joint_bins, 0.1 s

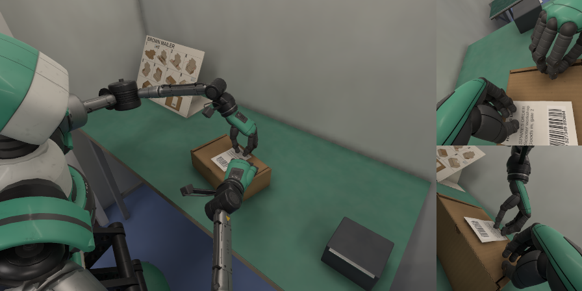R joints 74 60 -79 123 29 -25 46, 525 -43 89, 39 36 -85, 60 59 53, 4, tips 15 42 121, 21 61 125, 4 61 126, -13 61 121, -28 63 109. L joints 86 34 -70 84 82 -66 -3, 594 56 93, -9 -1 -100, -64 77 5, 11, tips 15 -34 125, 21 -61 126, 4 -59 125, -13 -60 122, -28 -62 109. Torso joints 186. Base. Camera 239 -517 668, 33 70 -63, 89 -46 -5

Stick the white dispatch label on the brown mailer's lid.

128 128 128 128 128 128 128 45 128 127 128 128 128 128 128 128 128 128 128 128 128 128 128 128 128 128 128 128 128 128 56 128 128 128 128 128 128 129 127 128 128 128 128 128 128 128 128 128 128 128
